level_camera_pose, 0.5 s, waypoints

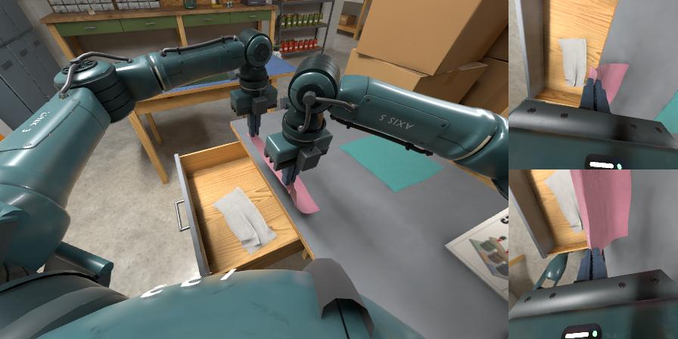R 75 317 282, -3 100 7, 91 0 42, 2. L -1 323 467, 0 100 0, 91 0 42, 2. Base. Head 18 46. Camera 1279, 0 72 70, 100 0 0
R519579321497600507591500542002 L500581367500600500591500542002 B500500500 E500500

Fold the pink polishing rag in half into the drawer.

R503576316496600507589501546000 L482578361500600500589500546000
